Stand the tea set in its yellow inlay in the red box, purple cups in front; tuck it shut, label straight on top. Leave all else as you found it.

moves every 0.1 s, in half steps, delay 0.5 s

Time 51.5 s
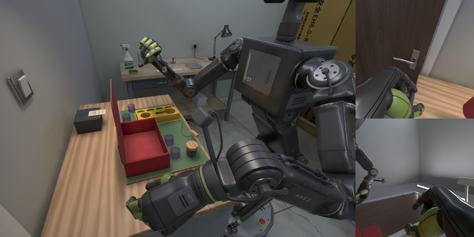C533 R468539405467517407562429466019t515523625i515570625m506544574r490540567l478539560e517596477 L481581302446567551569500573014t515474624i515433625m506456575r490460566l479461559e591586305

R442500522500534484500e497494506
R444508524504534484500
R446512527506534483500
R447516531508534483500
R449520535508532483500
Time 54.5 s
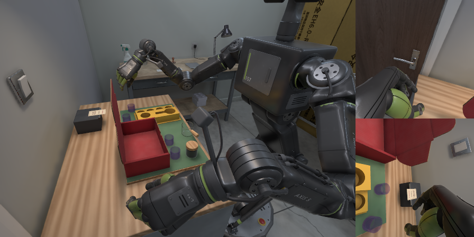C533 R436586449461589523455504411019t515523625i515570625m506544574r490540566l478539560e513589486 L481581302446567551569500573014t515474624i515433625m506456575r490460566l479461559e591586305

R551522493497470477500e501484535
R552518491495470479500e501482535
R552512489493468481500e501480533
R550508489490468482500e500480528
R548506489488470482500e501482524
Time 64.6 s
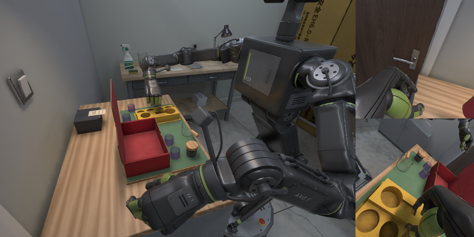C533 R474609442500600500534500406019t515523625i515570625m506544574r490540566l478539560e513563517 L481581302446567551569500573014t515474624i515433625m506456575r490460566l479461559e591586305

Ri500501501
hold
hold
Rt500507499i500496500
Rt500506500i500495500
Rt500506500i500495500
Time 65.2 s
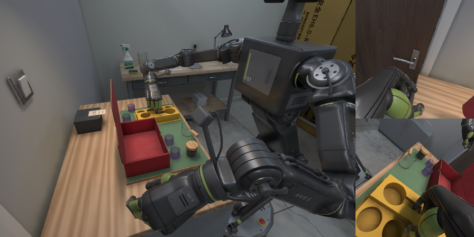C533 R474613442500600500534500406019t515523625i515570625m506544574r490540566l478539560e514565517 L481581302446567551569500573014t515474624i515433625m506456575r490460566l479461559e591586305

Rt500499500i500494500
Ri500494500
Ri500493500
hold
Rt500508498i501492497m500500499r500500499l501500499
Rt501515496i502486495m500500497r500500497l501500497
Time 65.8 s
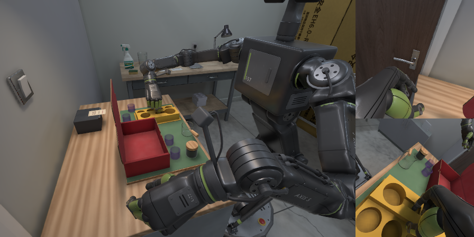C533 R474613441500600500535500406013t515527625i515568626m506543574r490540566l478539560e514565517 L481581302446567551569500573014t515474624i515433625m506456575r490460566l479461559e591586305

Rt502520494i503482493
Rt502518495m500500497r500500497l501500497
R501498504m500500497r500500497l501500498
R501488504i503483494m500500497r500500497l500500498
R502464502502502500500m500500497r500500497l500500498
R503440496e492476499
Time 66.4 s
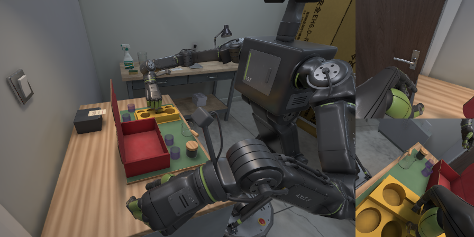C533 R474613441500600500535499406010t515528624i515562625m506544572r490540565l479540558e514565516 L481581302446567551569500573014t515474624i515433625m506456575r490460566l479461559e591586305

R503428490500508500500m500500497r500501497l500501498e490468499
R502426484500516500500
R501436476500526500500m500500497r500501498l500501498
R502450470500534500500
R501462466500536500500m500501498r500501498l500501498
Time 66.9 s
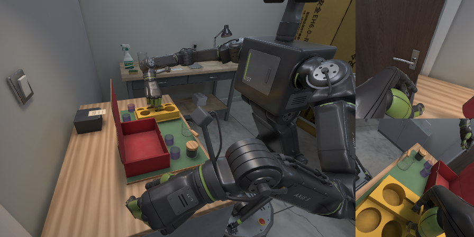C533 R474608442500600501534500406010t515528624i516562625m507544568r490540560l479540555e514564517 L481581302446567551569500572014t515474624i515433625m506456575r490460566l479461559e591586305

R501470462500536500500
R502476458498536500500
R500480456498538500500m500500499r499502499
R500484454500538500500
R500486454500538502500
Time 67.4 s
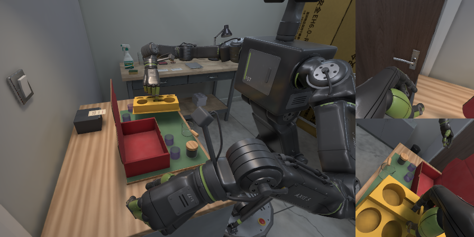C533 R474592435501600501512501401010t515528624i516562625m507544564r490541557l478541552e512557517 L481581302446567551569500573014t515474624i515433625m506456575r490460566l479461559e591586305

R500490454500536502500
R500492454500536500500e480488467
R501494452498538500500
R501496452498538502500
R500498454500538500500
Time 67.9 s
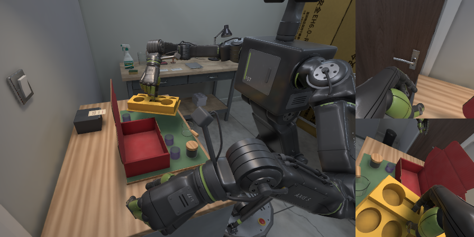C533 R474587424501600501480501402010t515528624i516562625m507545563r490543556l478542551e509554513 L481581302446567551569500573014t515474624i515433625m506456575r490460566l479461559e591586305

R498498453500538500500
R497502453500538500500
R498502453500536500500
R498502453500536502500
R497504453500538502500
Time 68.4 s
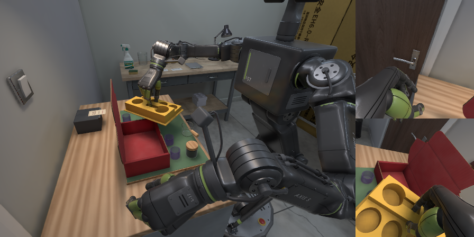C533 R474586409501600500445501417010t515528624i516562625m507545562r490543556l478542551e504552504 L481581302446567551569500573014t515474624i515433625m506456575r490460566l479461559e591586305

R496506455498538500500
R494508455498536500500e493496432
R489510452500532500500
R487512452500526500500
R483514461500516502500
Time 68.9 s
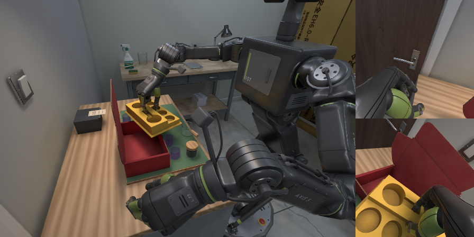C533 R472587397501600501421501438010t515528624i516562625m507545562r490543556l478542551e499552488 L481581302446567551569500573014t515474624i515433625m506456575r490460566l479461559e591586305

R482514473500506502500
R488510486
R492504497
R498500502
hold
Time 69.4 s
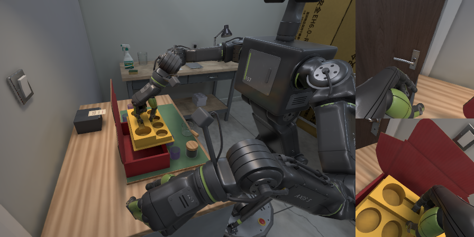C533 R469590382501600500405501468010t515528624i516562625m507545562r490543556l478542551e498551468 L481581302446567551569500573014t515474624i515433625m506456575r490460566l479461559e591586305

hold
R502498502
hold
R498500502
R496502501500502502500
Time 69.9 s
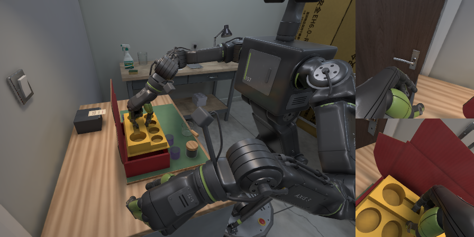C533 R466593379501600500405501469010t515528624i516562625m507545562r490543556l478542551e499552463 L481581302446567551569500572014t515474624i515433625m506456575r490460566l479461559e591586305

R494504499
R492506499
R494508501
R498512502
R500514502
R502518502500502502500
R502526502
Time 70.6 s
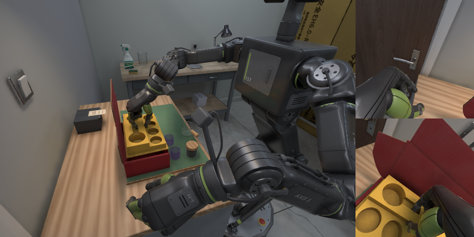C533 R465594378500600500405500469010t515528624i516562625m507545562r490543556l478542551e499553462 L481581302446567551569500573014t515474624i515433625m506456575r490460566l479461559e591586305

R502536502
R501540504
R501542504e504518503
R501540504e502512498
R502532502e504514501
